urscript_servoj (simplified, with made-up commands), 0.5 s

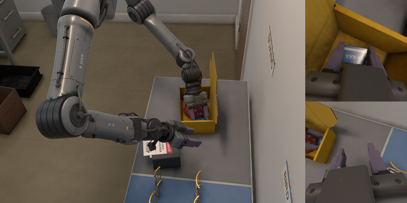R joints -28 70 -39 112 20 -9 48, 323 -334 188, 71 29 -64, 38 -93 0, 49. L joints 15 -1 -48 50 -30 -20 -7, 372 -130 36, 13 -63 -77, -98 -21 0, 49. Torso joints 658. Base. Camera 251 -1068 1142, -6 70 -72, 100 -1 -9
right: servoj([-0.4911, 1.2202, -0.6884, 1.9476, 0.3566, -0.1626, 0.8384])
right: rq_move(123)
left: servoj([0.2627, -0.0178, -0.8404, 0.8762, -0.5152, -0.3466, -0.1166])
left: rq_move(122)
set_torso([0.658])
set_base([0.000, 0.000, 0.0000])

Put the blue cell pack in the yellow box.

right: servoj([-0.4912, 1.2201, -0.6886, 1.9475, 0.3562, -0.1618, 0.8387])
left: servoj([0.2843, -0.0448, -0.8462, 0.7876, -0.5023, -0.2987, -0.1423])
left: rq_move(81)
set_base([0.000, 0.000, -0.0001])
